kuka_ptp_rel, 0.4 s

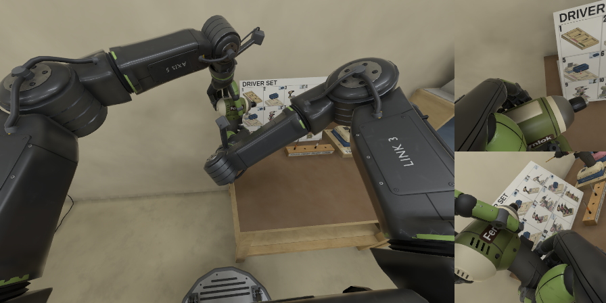R joints 108 10 -124 115 -145 102 36, 547 -55 200, 91 30 -28, 29 -95 -9, 14, tips 14 29 122, 20 63 124, 2 52 125, -12 54 121, -28 89 109. L joints 108 5 -89 68 -97 84 -87, 565 -72 267, -12 -34 -93, -91 -35 24, 72, tips 15 -4 125, 21 -91 125, 4 -92 125, -12 -93 121, -27 -93 108. Torso joints 369. Base. Camera 106 -8 539, 70 -6 -71, -9 -100 0

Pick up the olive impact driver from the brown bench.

R: GRIP(0.0)
L: PTP_REL {A1 0.01, A2 0.70, A3 0.23, A4 0.78, A5 0.00, A6 -0.20, A7 0.80}
L: GRIP(66.3)
L: SET_thumb({thumb_x -0.1, thumb_y -6.7, thumb_z 0.1})
L: SET_index({index_x 0.0, index_y 4.3, index_z 0.3})
L: SET_middle({middle_x 0.1, middle_y 5.3, middle_z 0.0})
L: SET_ring({ring_x 0.0, ring_y 4.8, ring_z 0.0})
L: SET_little({little_x 0.2, little_y 6.4, little_z 1.9})
